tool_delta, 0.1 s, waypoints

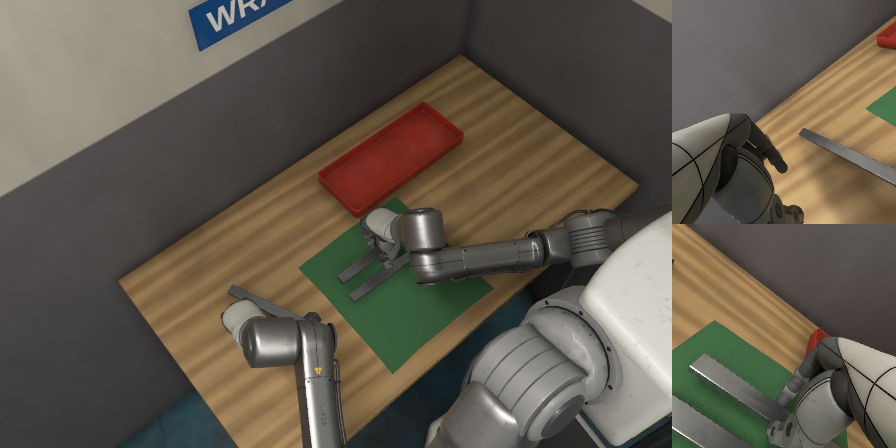R 58 1225 702, 1 100 1, -62 0 78, 10, tips 15 30 134, 17 64 136, 7 49 68, -11 46 60. L -183 1136 464, 0 100 0, 63 0 -78, 25, tips 14 -22 134, 16 -80 136, 7 -47 80, -11 -44 71. Base. Camera 1269, -2 85 53, 100 3 0

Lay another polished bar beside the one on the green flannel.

R500500500500500500490t501513497i501489496m500499500r500499500 L499500500500499500501t500500500i500500500m500500499r500500499 B499499500
